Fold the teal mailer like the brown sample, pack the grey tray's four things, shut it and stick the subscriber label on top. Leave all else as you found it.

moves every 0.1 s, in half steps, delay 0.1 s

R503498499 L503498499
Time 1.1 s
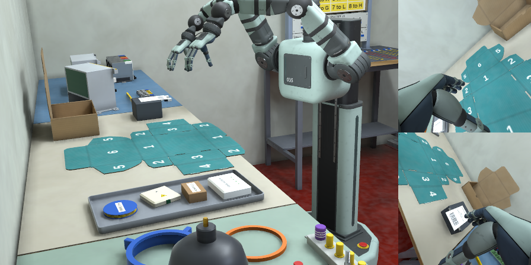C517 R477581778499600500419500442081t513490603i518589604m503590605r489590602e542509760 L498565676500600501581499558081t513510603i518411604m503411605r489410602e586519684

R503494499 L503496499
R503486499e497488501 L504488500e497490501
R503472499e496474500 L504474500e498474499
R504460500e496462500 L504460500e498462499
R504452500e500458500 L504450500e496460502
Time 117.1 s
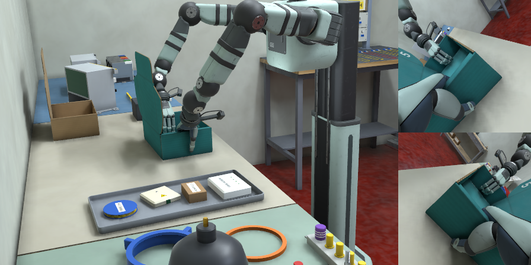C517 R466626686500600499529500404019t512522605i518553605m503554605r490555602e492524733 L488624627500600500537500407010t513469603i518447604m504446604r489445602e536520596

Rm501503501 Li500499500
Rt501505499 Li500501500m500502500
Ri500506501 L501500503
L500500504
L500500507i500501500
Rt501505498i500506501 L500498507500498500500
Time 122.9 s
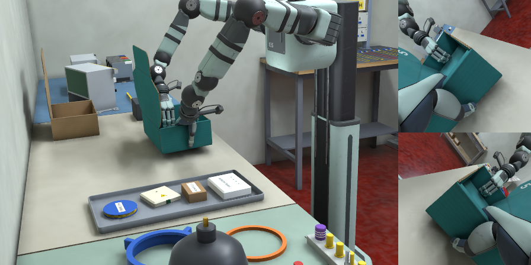C517 R467615686500600500529500404022t514524603i518558605m503558605r489558602e494511735 L487615628499600500538500407016t513474604i517445605m503445605r489444602e539510596

R502426501t499500500 L502426501t499505500i501500500m500500501r500501500
R504438514498502499500t499497501 L501442487500496500500t500504500i500498500m500498500r500498500
R505436535495508497500t499496502 L498446467500490500500t500505500i500495500m500495500r500495500
R510442563491518495500 L500460452500472500500t500507500i500491500m500491500r500490500
R516456588491526492500t499498501 L501480447500450500500t500509500i500489500m500489500r500489500
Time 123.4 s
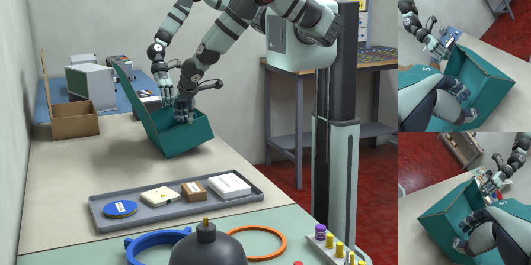C517 R467597689501600498526498404024t513522604i518559606m504558606r489559602e499500740 L487598625499600500541500409029t512482604i518441605m503441605r489440602e545501595

R519468603489530491500 L499496437500434500500t500511500i500488500m500488500r500488500
R517472607486532492500 L496502424500430500500t500512500i500488500m500488500r500489500
R518474605486532492500 L495502416500432500500t500512500i500488500m500488500r500489500
R519474603487530490500 L495502414500432500500t501512500i500489500m500489500r501491499
R519472603487530490500 L496500412499432502500t501512499i500492500m500489500r500489499e525506477
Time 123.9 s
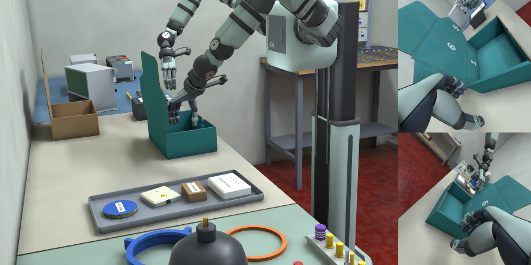C517 R472587717506599485497485401026t512520605i518559606m504558606r489559602e511492769 L486596605500600500586500448065t512499605i518421605m503422605r489422603e556498586

R519472603486530492500 L497500413499432502500t501511498i500490498m500489499r500488499e520506482
R519472603486530492500 L496500415500432500500t500511496i500489496m500488497r500488497e510506490
R519472603487530490500 L496500415500432500500t500511495i500488494m500489495r500488496
R515480578491522492500 L496502415499430502500m500492496r500492496
R507490536 L495502414499430502500
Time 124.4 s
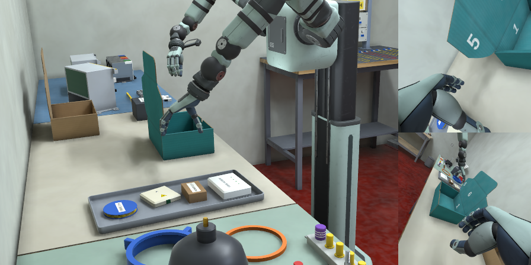C517 R476580744507595470469474409026t512520605i518559606m504558606r489559602e527493788 L485597583500600500600500508081t513516601i518406601m503405602r489405599e560499583

L495502414500432500500
L493502413500432500500
R502500497 L495502414500432500500
L496500415500432500500
L497498417499432502500
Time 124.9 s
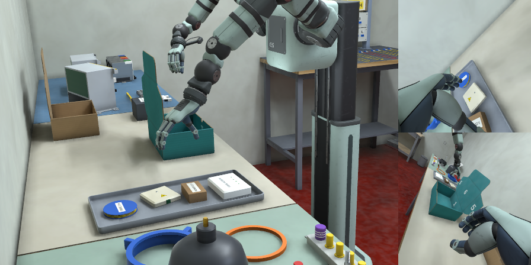C517 R476580746508595470467474409026t512520605i518559606m504558606r489559602e528493788 L483598562500600500580500561081t513519599i518403599m503402601r489402597e554501585

L497500417499432502500
R503500499500502500500 L498502439500448500500
L500502472500476500500
hold
hold
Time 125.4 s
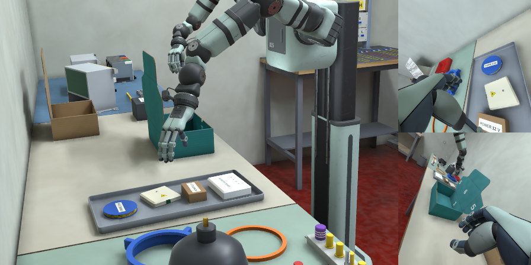C517 R476580746508595470466474410026t512520605i518559606m504558606r489559602e528492788 L482598545500600500542500591081t513519599i518403599m503402601r489402597e546509589

hold
hold
L501500498
L502502497
hold
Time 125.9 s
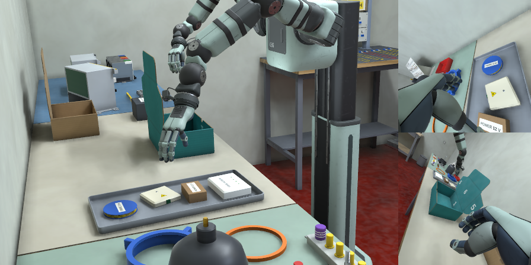C517 R477580746507595470466474410026t512520605i518559606m504558606r489559602e528492788 L482598545500600500543500590081t513519599i518403599m503402601r489402597e546509589

hold
hold
L503498499 B501500500
B507501500
B517502500
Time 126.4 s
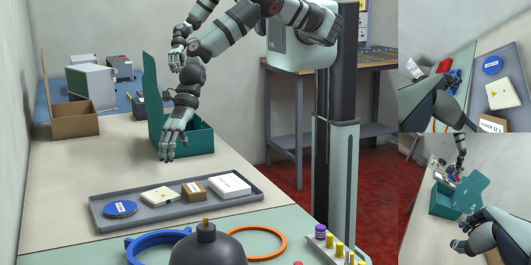C517 R476579746507595470466474410026t512520605i518559606m504558606r489559602e527492788 L482598544500600500543500590081t513519599i518403599m503402601r489402597e545509588

B529503500
B538504500
B545505500
B548506500
R504496500 B548506500
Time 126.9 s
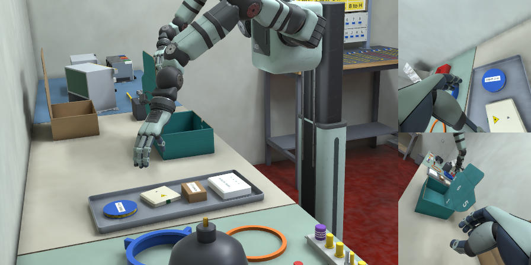C517 R459580739508595470466474410026t512520605i518559606m504558606r489559602e513493782 L465598537501600500543500590081t513519599i518403599m503402601r489402597e531510583

B545506500
B539505500
B530504500
B519502500
B508501500
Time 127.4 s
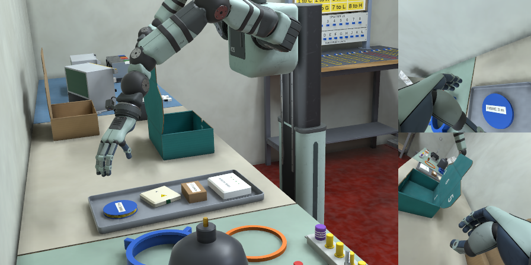C517 R440580730508595470466474410026t512520605i518559606m504558606r489559602e492492772 L445599528501600500543500590081t513519599i518403599m503402601r489402597e510509573

hold
hold
hold
hold
hold
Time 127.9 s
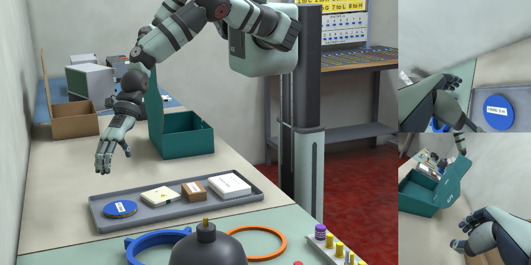C517 R441579730507595470466474410026t512520605i518559606m504558606r489559602e492492772 L446597529500600500543500590081t513519599i518403599m503402601r489402597e510509573

hold
hold
hold
hold
hold
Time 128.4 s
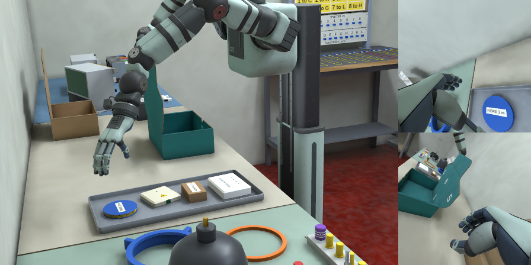C517 R440579730507595470466474410026t512520605i518559606m504558606r489559602e492492772 L446598529500600500543500590081t513519599i518403599m503402601r489402597e509509573

L502532501t500498501i500499500r500501501
L502566501t500494502i500501500m500502500
L503582499t500499501i500501501m500501501
L503580499t500498500m500501500
L504578500t500496501i500503501m500501500
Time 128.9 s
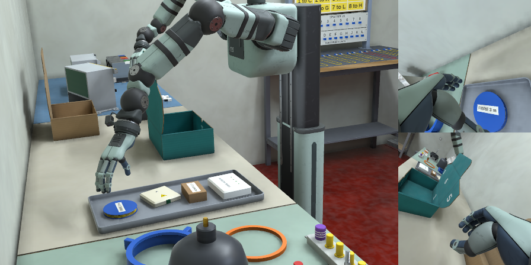C517 R440580730508595470466474410026t512520605i518559606m504558606r489559602e492492772 L446613528501600500543500590081t513516600i518403600m503403601r489403598e506519573

L503576502t500501499i500501500m500500501
L502562501
L502544501502500501500i500499500
L503522499
Lt500501500
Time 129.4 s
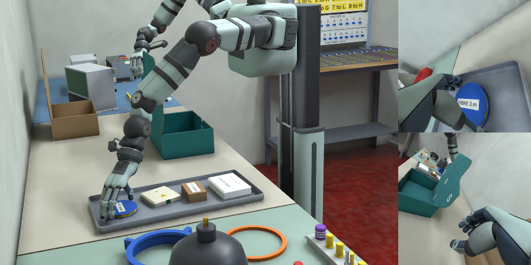C517 R440580730507595470466474410026t512520605i518559606m504558606r489559602e492492772 L446627529501600500543500590081t513517599i518404600m503403602r489403598e503530574

Lm500500499
hold
Lt500499501i500501501m500503502r500502501
Lt500495503i500504503m500505503r500506503
Li500505503
Lt500495503i500507504m500507503r500505503
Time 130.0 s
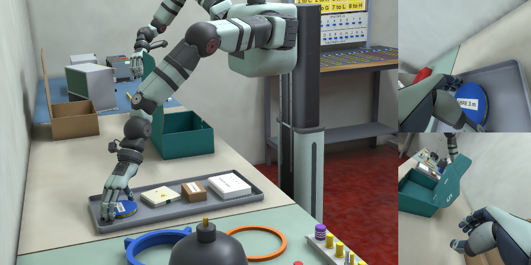C517 R440580730507595470466474410026t512520605i518559606m504558606r489559602e492492772 L446627528500600500543500590081t513515601i518405602m503404603r489406600e503531574

Lt500494502i500507503m500507502r500504502
Lt500494502i500506502m500507502r500505501
Lt500494502i500505501m500507501r500505500
Li500505500r500505500
Lt500502499i500499500r500505500
